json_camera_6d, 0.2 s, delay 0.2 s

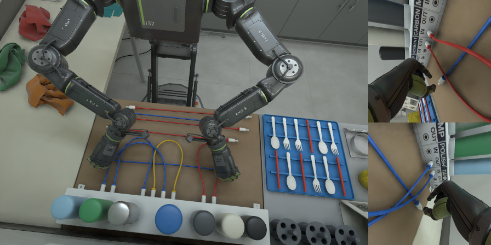R -324 140 766, -67 26 70, -7 91 -41, 9, tips 15 30 124, 15 64 126, 7 43 74, -10 40 66, -21 39 59. L 180 188 763, 61 38 70, 11 -91 39, 10, tips 15 -30 124, 15 -65 126, 6 -44 74, -10 -40 66, -21 -39 59. Base. Camera 810, 3 -40 -92
{"right": {"position": [-0.324, 0.140, 0.766], "rotation": [0.738, 0.322, 0.593, -0.072, 0.911, -0.405], "gripper": 0.009, "thumb": [0.015, 0.030, 0.124], "index": [0.015, 0.064, 0.126], "middle": [0.007, 0.043, 0.074], "ring": [-0.010, 0.040, 0.066], "little": [-0.021, 0.039, 0.059]}, "left": {"position": [0.180, 0.188, 0.763], "rotation": [-0.785, 0.161, 0.598, 0.113, -0.912, 0.394], "gripper": 0.010, "thumb": [0.015, -0.030, 0.124], "index": [0.015, -0.065, 0.126], "middle": [0.006, -0.044, 0.074], "ring": [-0.010, -0.040, 0.066], "little": [-0.021, -0.039, 0.059]}, "base": [0.000, 0.000, 0.000]}

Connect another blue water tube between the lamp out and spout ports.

{"right": {"position": [-0.325, 0.138, 0.781], "rotation": [0.739, 0.322, 0.592, -0.081, 0.914, -0.397], "gripper": 0.009, "thumb": [0.015, 0.030, 0.124], "index": [0.015, 0.065, 0.126], "middle": [0.007, 0.043, 0.074], "ring": [-0.010, 0.039, 0.065], "little": [-0.022, 0.039, 0.059]}, "left": {"position": [0.180, 0.190, 0.782], "rotation": [-0.781, 0.137, 0.609, 0.146, -0.909, 0.391], "gripper": 0.010, "thumb": [0.015, -0.030, 0.125], "index": [0.015, -0.065, 0.125], "middle": [0.006, -0.044, 0.074], "ring": [-0.010, -0.041, 0.067], "little": [-0.021, -0.039, 0.059]}, "base": [0.000, 0.000, 0.000]}
